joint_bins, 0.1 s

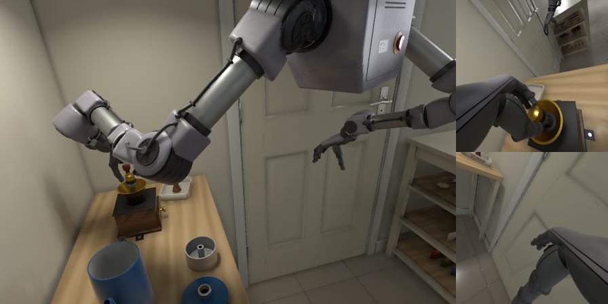R joints -59 -3 131 0 -35 -3, 147 -263 850, 0 0 -100, 100 0 0, 96, tips 15 -12 123, 26 105 124, 5 106 125, -16 106 122, -40 102 103. L joints 18 42 89 79 -101 -75, 457 424 985, 0 1 -100, -11 99 1, 35, tips 15 -22 124, 23 -72 126, 5 -72 125, -11 -40 60, -27 -38 56. Torso joints 554. Base. Camera -295 679 1360, 68 -61 -41, -69 -72 -7

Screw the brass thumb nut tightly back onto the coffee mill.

128 128 128 128 128 128 255 128 128 128 128 128 128 128 128 128 128 128 128 128 128 128 114 137 141 131 154 157 90 128 128 128 128 128 128 128 128 128 128 128 128 128 128 129 128 128 128 128
